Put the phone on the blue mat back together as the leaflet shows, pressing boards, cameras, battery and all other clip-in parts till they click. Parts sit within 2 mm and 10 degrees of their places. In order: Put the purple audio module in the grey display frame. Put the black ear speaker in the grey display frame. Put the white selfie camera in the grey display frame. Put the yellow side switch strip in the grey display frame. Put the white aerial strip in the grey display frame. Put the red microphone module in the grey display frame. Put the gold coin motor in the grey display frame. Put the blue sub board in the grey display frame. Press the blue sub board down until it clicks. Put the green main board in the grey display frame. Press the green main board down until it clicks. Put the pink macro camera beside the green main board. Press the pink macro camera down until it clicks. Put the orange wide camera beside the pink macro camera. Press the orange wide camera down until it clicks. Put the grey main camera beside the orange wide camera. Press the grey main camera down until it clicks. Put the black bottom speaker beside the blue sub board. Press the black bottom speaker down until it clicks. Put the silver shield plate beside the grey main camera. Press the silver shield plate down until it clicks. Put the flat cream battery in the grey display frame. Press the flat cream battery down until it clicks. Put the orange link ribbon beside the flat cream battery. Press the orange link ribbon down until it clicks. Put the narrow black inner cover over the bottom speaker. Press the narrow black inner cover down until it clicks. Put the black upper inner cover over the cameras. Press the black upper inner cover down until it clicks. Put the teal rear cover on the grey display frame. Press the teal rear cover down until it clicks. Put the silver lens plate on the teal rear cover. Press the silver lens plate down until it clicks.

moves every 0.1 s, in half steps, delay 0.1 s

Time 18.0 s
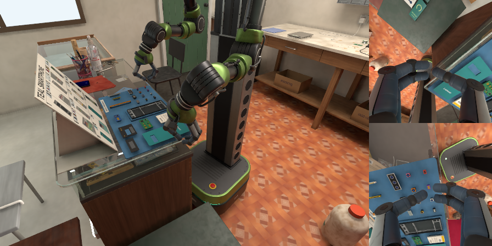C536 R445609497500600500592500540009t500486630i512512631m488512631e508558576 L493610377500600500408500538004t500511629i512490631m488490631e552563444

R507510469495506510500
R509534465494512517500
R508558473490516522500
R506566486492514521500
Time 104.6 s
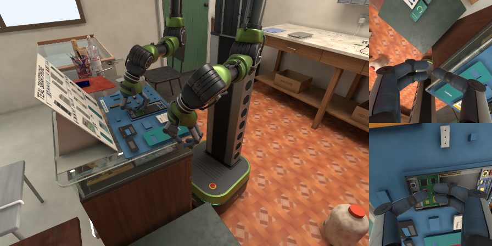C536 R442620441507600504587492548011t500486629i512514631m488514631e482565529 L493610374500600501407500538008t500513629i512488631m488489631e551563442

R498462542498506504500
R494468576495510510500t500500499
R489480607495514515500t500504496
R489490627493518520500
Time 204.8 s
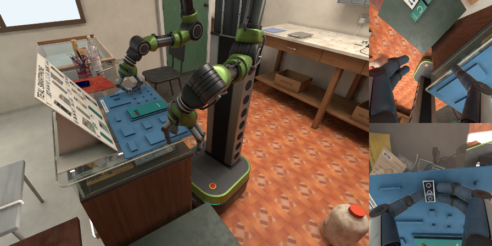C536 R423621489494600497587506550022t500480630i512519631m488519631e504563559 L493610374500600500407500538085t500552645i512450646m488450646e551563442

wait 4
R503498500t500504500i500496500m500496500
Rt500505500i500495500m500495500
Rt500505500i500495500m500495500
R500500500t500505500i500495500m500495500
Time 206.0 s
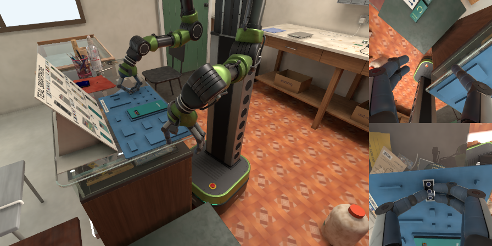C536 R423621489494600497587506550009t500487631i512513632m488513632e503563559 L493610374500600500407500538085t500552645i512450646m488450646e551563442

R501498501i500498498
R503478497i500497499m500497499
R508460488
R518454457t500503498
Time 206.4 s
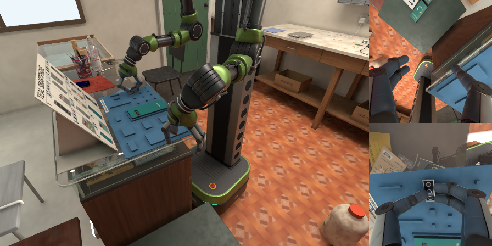C536 R423621488495600497587506550009t500487630i512513631m488513631e503563559 L493610374500600500407500538085t500552645i512450646m488450646e551563442

R530464424i500498499m500498499
R537478396t500502499
R542490386t500503502i500496501m500496501
R532496411t500503502i500496501m500496501
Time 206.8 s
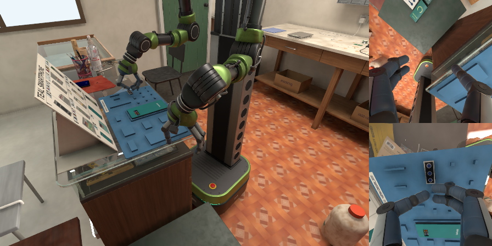C536 R427614477494600497587506550003t500490628i512510630m488510630e496565556 L493610374500600500407500538085t500552645i512450646m488450646e551563442

Rt500503502i500496501m500496501
Rt500501500i500499500m500499500
R504498499t500503498i500497499m500498499
Rt500503498m500497499
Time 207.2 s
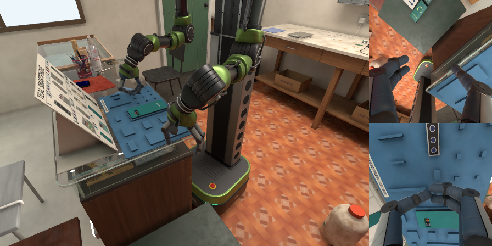C536 R430614468494600497587506550000t500493630i512506631m488506631e493566553 L493610374500600501407500538085t500552645i512450646m488450646e551563442

hold
Rm500498499
hold
hold
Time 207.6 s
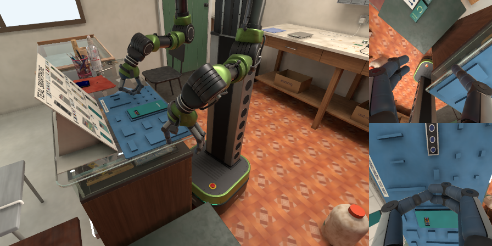C536 R431614468494600497587506550000t500495628i512505630m488505630e493566553 L493610374500600500407500538085t500552645i512450646m488450646e551563442

hold
R496498517
R490500531t500501500
R481500550t500497500i500503500m500503500
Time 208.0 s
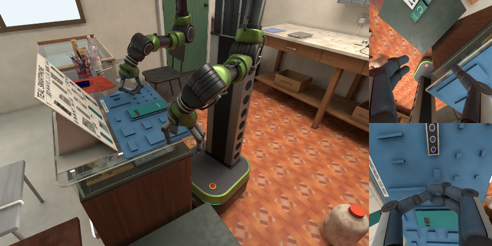C536 R430614468494600497587506550000t500495629i512505630m488505630e493565553 L493610374500600500407500538085t500552645i512450646m488450646e551563442

R476500565t500490501i500509501m500510501
R471500575t500486501i500513501m500513501
R469504582i500511500m500512500
R471516575t500493500m500507500
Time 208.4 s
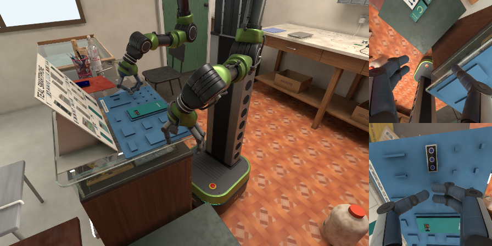C536 R427614476495600497587506550008t500487629i512512631m488512631e497565556 L493610374500600501407500538085t500552645i512450646m488450646e551563442

R477528564
R485536540
R493538522i500501500
R500526508
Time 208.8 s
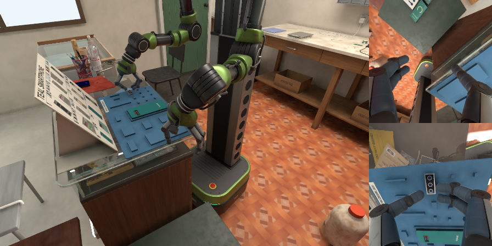C536 R423619487495600497587506550022t500480629i512518631m488519631e503564559 L493610374500600500407500538085t500552645i512450646m488450646e551563442

hold
R501504501
hold
R501500501500502500500
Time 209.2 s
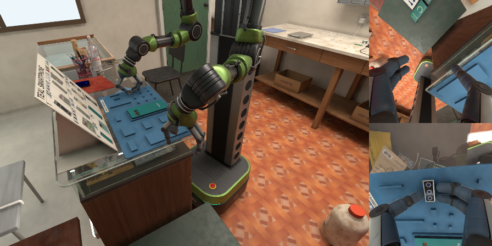C536 R423621488495600497587506550022t500480629i512519631m488519631e503564559 L493610374500600500407500538085t500552645i512450646m488450646e551563442

hold
hold
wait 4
R499498501
Rt500504500i500496500m500496500
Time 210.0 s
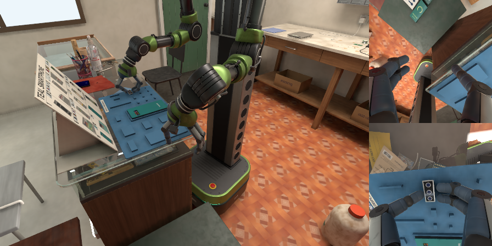C536 R423621488495600497587506549022t500480629i512519631m488519631e503564559 L493610374500600500407500538085t500552645i512450646m488450646e551563442

Rt500505500i500495500m500495500
Rt500505500i500495500m500495500
Rt500505500i500495500m500495500
Rt500505500i500495500m500495500
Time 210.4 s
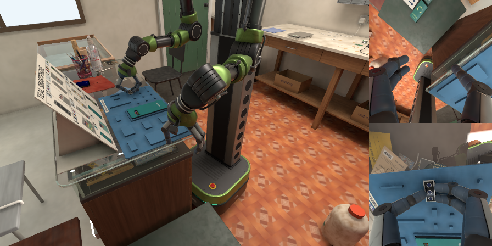C536 R422621488495600497587506549011t500485629i512514631m488514631e503564559 L493610374500600500407500538085t500552645i512450646m488450646e551563442

Rt500505500i500498500m500499500
Rt500501499i500499499m500499499
Rt500503497i500498498m500498498
R501498499
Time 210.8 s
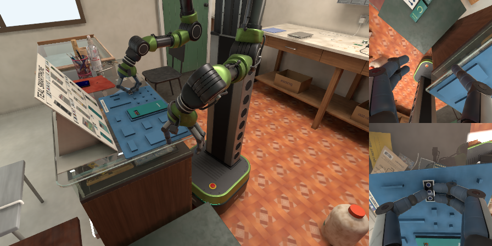C536 R422621488495600497587506549010t500486630i512513631m488513631e503564559 L493610374500600500407500538085t500552645i512450646m488450646e551563442

R503476492t500503498
R510454478
R525452442
R540466404
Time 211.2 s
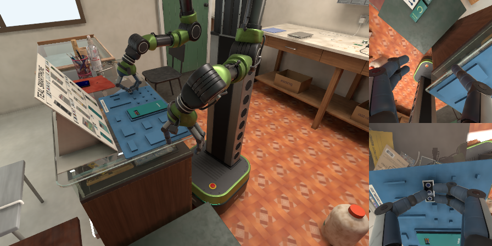C536 R424616485494600497587506549009t500486629i512513630m488513630e501564558 L493610374500600500407500538085t500552645i512450646m488450646e551563442

R550482373500498500500
R553492359
R556496357
R556498357500500500500
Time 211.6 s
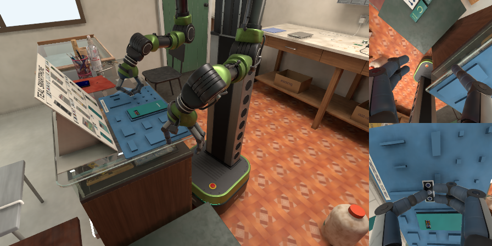C536 R431614464494600498587506549009t500487629i512513630m488513630e491566550 L493610374500600500407500538085t500552645i512450646m488450646e551563442

R557498358
R554502364
R546516390m500498500
R533530424i500499500
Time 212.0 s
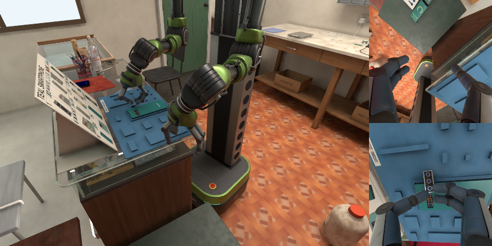C536 R439615442494600498587506549005t500489628i512511630m488511630e485566534 L493610374500600500407500538085t500552645i512450646m488450646e551563442

R519530458t500501501i500498501m500498501
Rt500503502i500496501m500496501
Ri500496501m500496501
Rt500504500i500495500m500495500
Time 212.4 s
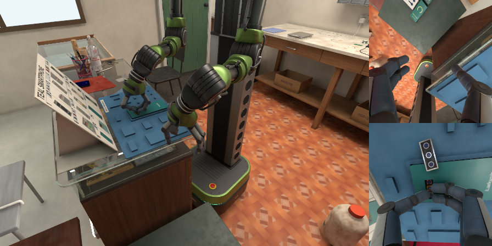C536 R442619437494600498587506549001t500490629i512509631m488509631e484565530 L493610374500600500407500538085t500552645i512450646m488450646e551563442

Rt500501499i500499499m500499499
Rt500503498i500498499m500498499
Rt500503499i500498499m500498499
Rt500503499
hold
hold
Rt500501500
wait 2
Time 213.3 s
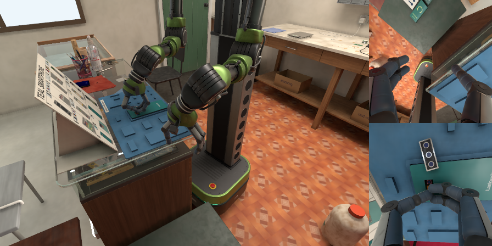C536 R442619437494600498587506549000t500495629i512505630m488505630e484565530 L493610374500600500407500538085t500552645i512450646m488450646e551563442

R500486506496498498500
R495474513490494495500
R489470529482490492500t500497500i500503500m500503500
R481476544475484488500t500490501i500509501m500509501
R475488558470482484500t500486501i500513501m500513501
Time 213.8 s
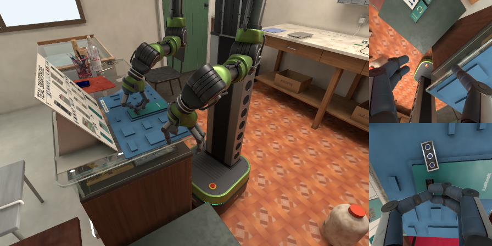C536 R441616438496600493586507551000t500494629i512505630m488505630e484565533 L493610374500600501407500538085t500552645i512450646m488450646e551563442

R473496562465480483500i500511501m500512501
R473508560464480484500t500493500i500507500m500507500
R475518553465482486500
R483530537471486489500
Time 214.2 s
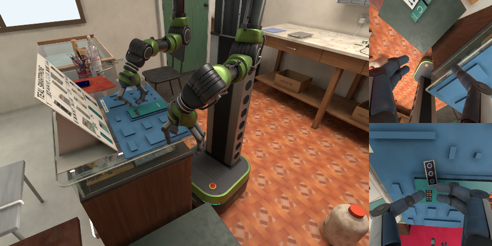C536 R438615446507597477580508559020t500481630i512518631m488518631e489566546 L493610374500600501407500538085t500552645i512450646m488450646e551563442

R488536522480492493500
R495530510489496497500
hold
hold
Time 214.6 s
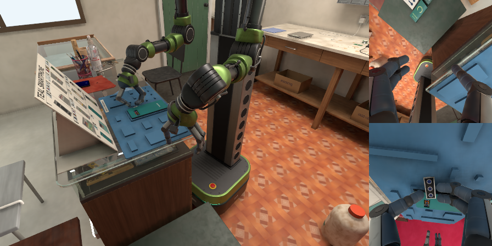C536 R435620450514593465577512562022t500480630i512519631m488519631e492566551 L493610374500600500407500538085t500552645i512450646m488450646e551563442

hold
hold
hold
Rm500501500
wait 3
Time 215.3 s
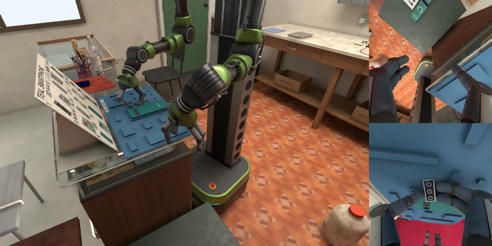C536 R435621450514593465577512562022t500480630i512519631m488519630e493566551 L493610374500600500407500538085t500552645i512450646m488450646e551563442

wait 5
Rt500504500i500496500m500496500
R503500503t500505500i500495500m500495500
Rt500505500i500495500
Rt500505500i500495500m500495500
Rt500505500i500495500m500495500
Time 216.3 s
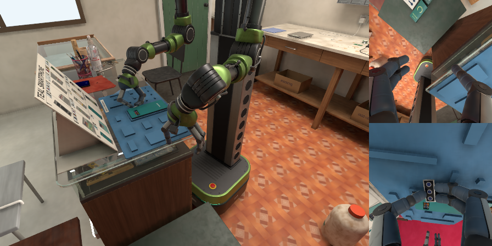C536 R435621451514593465577512562012t500485630i512514631m488514631e493566551 L493610374500600500407500538085t500552645i512450646m488450646e551563442

Rt500505500i500500499m500500501
Rt500506500m500501500
Rt500502498i500498499m500498499
Rt500502497i500496499m500496498
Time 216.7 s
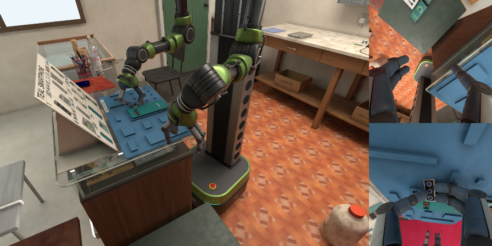C536 R435621451513593464577513562010t500488631i512515631m488515631e493566551 L493610374500600500407500538085t500552645i512450646m488450646e551563442

Rm500495498
hold
hold
R500500500
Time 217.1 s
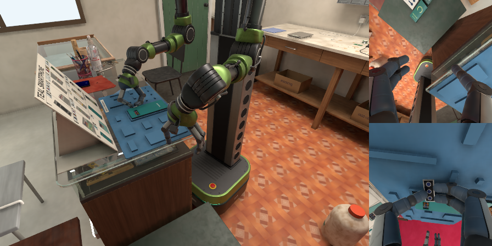C536 R435621451514593465577513562010t500486629i512513631m488513631e493566551 L493610374500600500407500538085t500552645i512450646m488450646e551563442

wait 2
R500492500
R500482500501500501500
R505472493507504505500
R509468486515508511500
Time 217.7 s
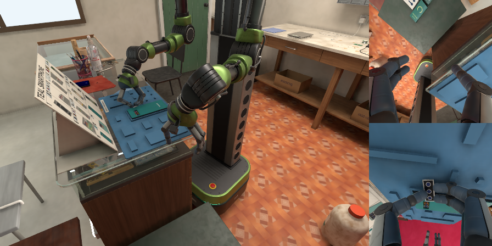C536 R435620450513593465577512562009t500486629i512513630m488512630e492566551 L493610374500600500407500538085t500552645i512450646m488450646e551563442

R518474473525514515500
R523484460532518520500
R525490450536522524500
R528496447537522526500
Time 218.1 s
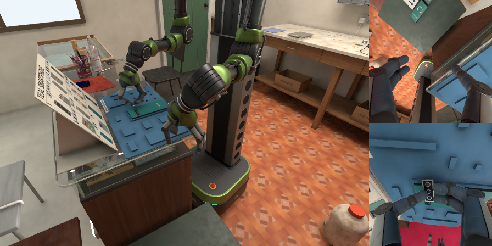C536 R438616446504597477580511558009t500486629i512512630m488512630e488566545 L493610374500600500407500538085t500552645i512450646m488450646e551563442

R526498449532520523500
R525502453526516520500
R520508466
R514514479
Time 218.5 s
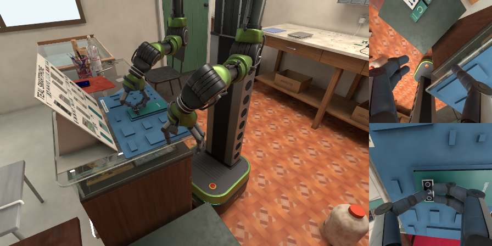C536 R441617439490599494585511552008t500486629i512512630m488512630e485566533 L493610374500600500407500538085t500552645i512450646m488450646e551563442

R506514492
hold
hold
hold
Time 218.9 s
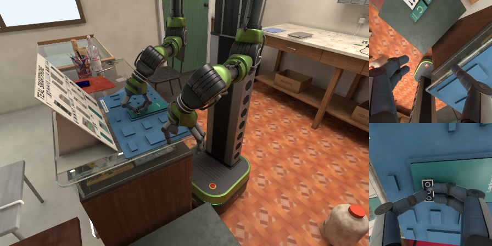C536 R442618437488599496585512551008t500487629i512512630m488511630e485565532 L493610374500600500407500538085t500552645i512450646m488450646e551563442

hold
hold
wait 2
R501502504500500497500
R503504506502500493500
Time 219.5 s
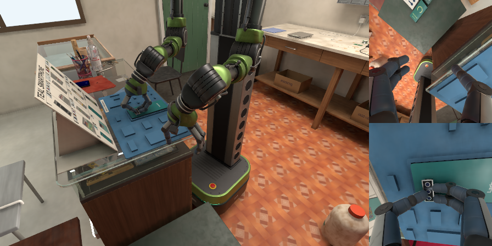C536 R442619436489599496585512551008t500487629i512512630m488511630e484565532 L493610374500600500407500538085t500552645i512450646m488450646e551563442

hold
hold
hold
hold
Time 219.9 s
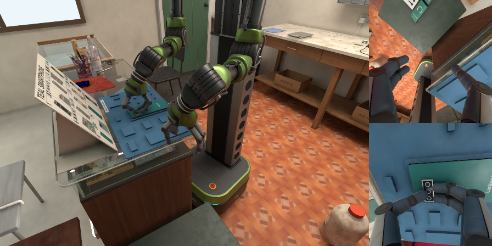C536 R442619437492600497586509551008t500487629i512512630m488511630e484565531 L493610374500600500407500538085t500552645i512450646m488450646e551563442

Rt500502499m500499499
Rt500501500i500499500m500499500
Rt500499500i500501500m500501500
Rt500498500i500503500m500502500
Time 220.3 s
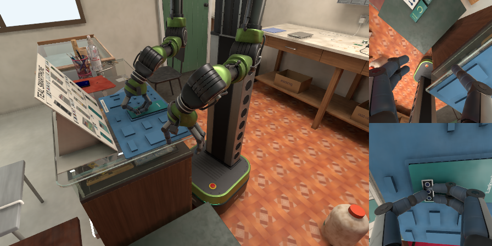C536 R442619437492600497586509551008t500486629i512512630m488512630e484565531 L493610374500600500407500538085t500552645i512450646m488450646e551563442

Rt500496500i500504500m500504500
Rt500497500i500504500m500504500
hold
Rt500499500
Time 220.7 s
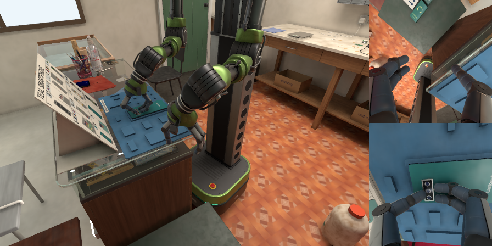C536 R442619437492600497586509551016t500483629i512516630m488516630e484565531 L493610374500600501407500538085t500552645i512450646m488450646e551563442

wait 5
R501494501
R501490501
R503490503502500496500
R504492504505500490500
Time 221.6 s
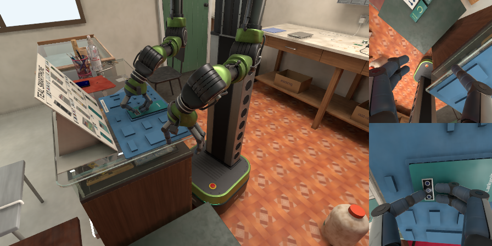C536 R443618437492600497586508551017t500483629i512516630m488516630e484565531 L493610374500600500407500538085t500552645i512450646m488450646e551563442

R507496507508500482500
R508498509511500476500
R508500509510500478500
R508500509508500482500
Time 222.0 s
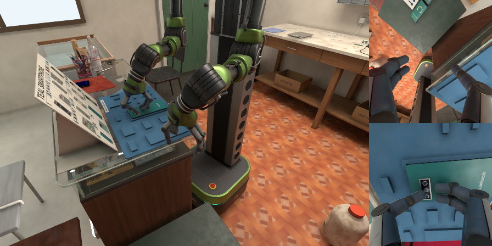C536 R444618438502600502586497551017t500483629i512516630m488516630e483565529 L493610374500600500407500538085t500552645i512450646m488450646e551563442

R505504506505500487500
R503506506
R501510504
R500514506
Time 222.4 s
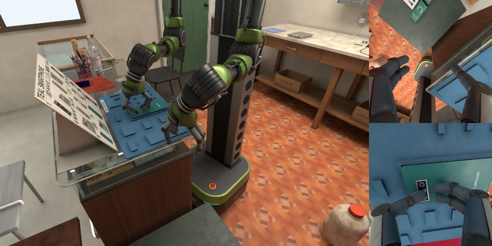C536 R444619438508600504586491551016t500483629i512516630m488516630e482565527 L493610374500600500407500538085t500552645i512450646m488450646e551563442

R500518506t500499501
R500520506
R501520507t500498503
Rt500497504
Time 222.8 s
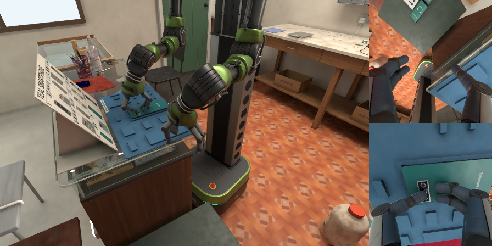C536 R444620438507600504586492551014t500485627i512516630m488516630e482564527 L493610374500600500407500538085t500552645i512450646m488450646e551563442

Rt500496505
Rt500495505
Rt500494506
Rt500493506
R505508509
R505496506t500492506
R505478506t500492506
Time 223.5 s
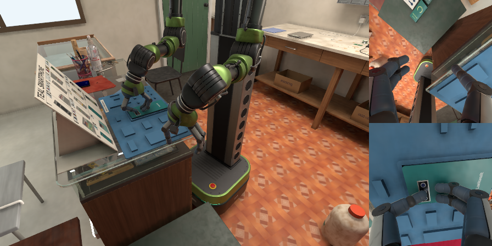C536 R444619438507600503586492551015t500485628i512516630m488516630e482565527 L493610374500600500407500538085t500552645i512450646m488450646e551563442

R504456504t500492506
R501428507501502501500t500484503i500509500m500509500
R499402517498506504500t500492498
R495404545497508506500t500498496
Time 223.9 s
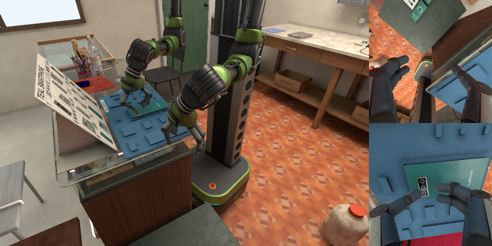C536 R444610439507600504586492550034t500471633i512522630m488522630e482565527 L493610374500600501407500538085t500552645i512450646m488450646e551563442

R491428582497510506500
R484460612497510506500t500503498
R478482631498512507500
R477494638498510507500
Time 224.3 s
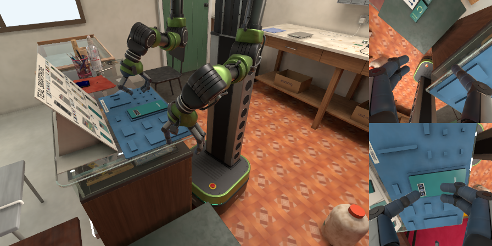C536 R442601453504600502589496545035t500473630i512525630m488525630e486566539 L493610374500600501407500538085t500552645i512450646m488450646e551563442

R478498639498510507500
R480500632497508506500
R483500618498506504500
R487498590
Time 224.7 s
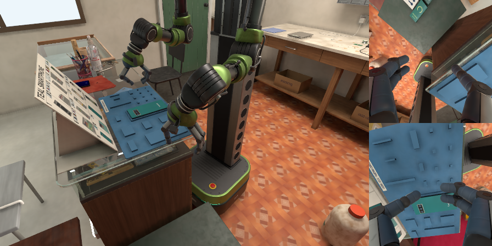C536 R439601474501600500591499541034t500474629i512525630m488525630e494565556 L493610374500600501407500538085t500552645i512450646m488450646e551563442

R493498555
hold
R498500510
R500500503
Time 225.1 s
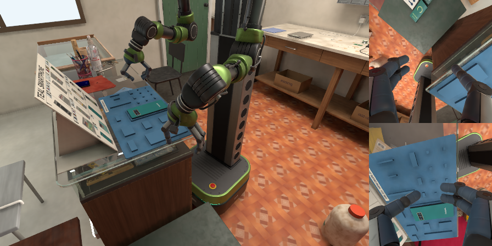C536 R438601481500600500591500541034t500474629i512525630m488525630e497564560 L493610374500600500407500538085t500552645i512450646m488450646e551563442

hold
hold
hold
hold
